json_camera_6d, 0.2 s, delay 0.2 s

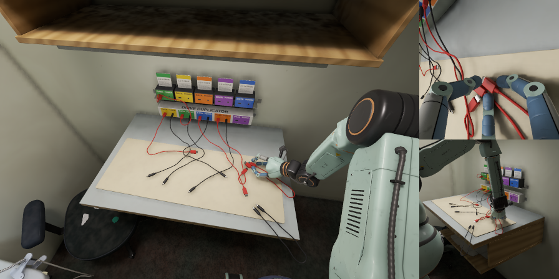R 220 118 826, -54 -1 84, 45 84 30, 25, tips 0 -21 147, 18 11 147, -18 9 146. Base. Head 8 50. Camera 1555, 0 -64 -76
{"arm": {"position": [0.220, 0.118, 0.826], "rotation": [0.708, -0.542, 0.454, 0.452, 0.841, 0.298], "gripper": 0.025, "thumb": [0.000, -0.021, 0.147], "index": [0.018, 0.011, 0.147], "middle": [-0.018, 0.009, 0.146]}, "base": [0.000, 0.000, 0.000], "head": [0.141, 0.871]}

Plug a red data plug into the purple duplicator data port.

{"arm": {"position": [0.219, 0.115, 0.822], "rotation": [0.664, -0.577, 0.475, 0.485, 0.816, 0.313], "gripper": 0.032, "thumb": [0.000, -0.021, 0.147], "index": [0.019, 0.011, 0.147], "middle": [-0.022, 0.020, 0.149]}, "base": [0.000, 0.000, 0.000], "head": [0.141, 0.872]}
